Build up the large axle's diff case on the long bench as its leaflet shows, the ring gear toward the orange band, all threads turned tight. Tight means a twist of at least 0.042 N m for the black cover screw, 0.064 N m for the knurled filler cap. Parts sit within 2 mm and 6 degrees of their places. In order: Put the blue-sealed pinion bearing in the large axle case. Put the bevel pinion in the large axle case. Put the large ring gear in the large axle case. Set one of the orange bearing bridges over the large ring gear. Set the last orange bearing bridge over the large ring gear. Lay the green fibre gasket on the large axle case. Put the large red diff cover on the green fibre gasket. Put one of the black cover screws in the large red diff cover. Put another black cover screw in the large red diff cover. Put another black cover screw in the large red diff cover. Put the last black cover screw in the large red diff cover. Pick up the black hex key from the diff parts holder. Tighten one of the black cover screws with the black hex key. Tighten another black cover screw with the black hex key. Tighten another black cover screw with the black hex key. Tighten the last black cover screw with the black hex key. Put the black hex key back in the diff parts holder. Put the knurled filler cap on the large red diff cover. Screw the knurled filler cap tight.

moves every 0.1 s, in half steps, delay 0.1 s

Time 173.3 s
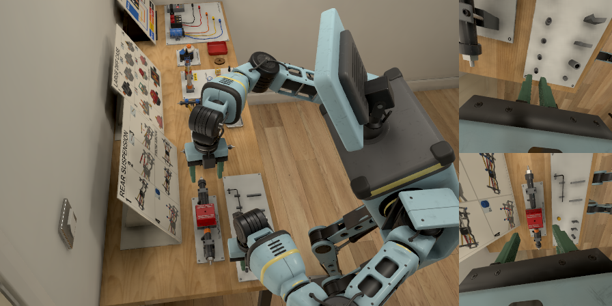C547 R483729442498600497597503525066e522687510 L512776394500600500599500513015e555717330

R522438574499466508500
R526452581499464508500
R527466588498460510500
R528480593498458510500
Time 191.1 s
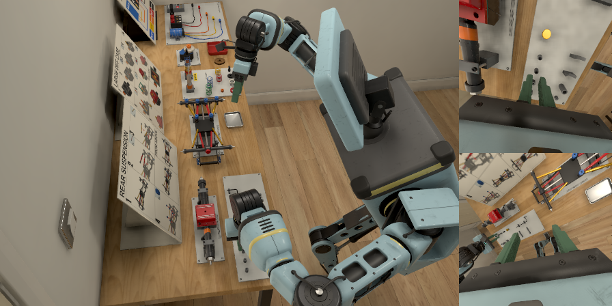C547 R505712510482595476517527595066e552697579 L510776410500600500599500514014e545718342

L500520500
L500522500
L502520501
L500514500
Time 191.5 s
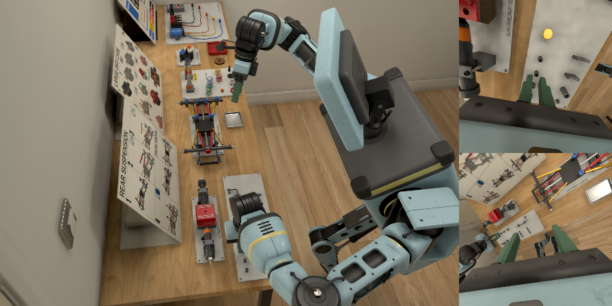C547 R505712510482595476517527595066e552697579 L510780410500600500599500514014e545720342

hold
L500502500
hold
hold
L500500500500500500486
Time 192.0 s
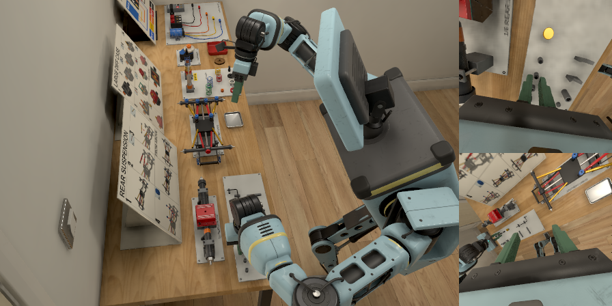C547 R505712510482595476517527595066e552697579 L510782410500600500599500514014e545721342

hold
hold
hold
L500498500
L500494500
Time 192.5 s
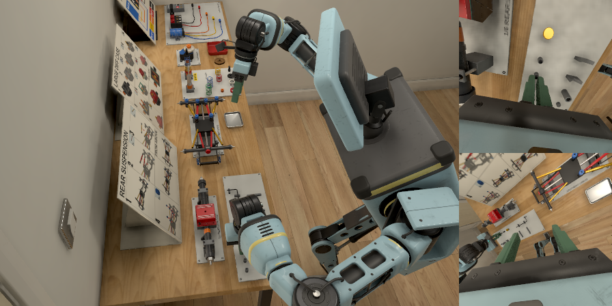C547 R505712510482595476517527595066e552697579 L510782410500600500599500514006e545721342

L500488500
L500482500
L500476500
L497460501
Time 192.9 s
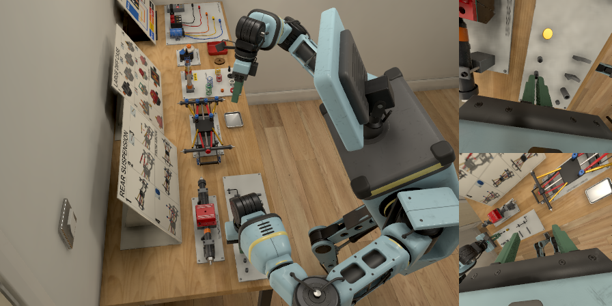C547 R505712510482595476517527595066e552697579 L510780410499600500599501514006e545720342

L494446504
L486438509
L477442515
L466452521
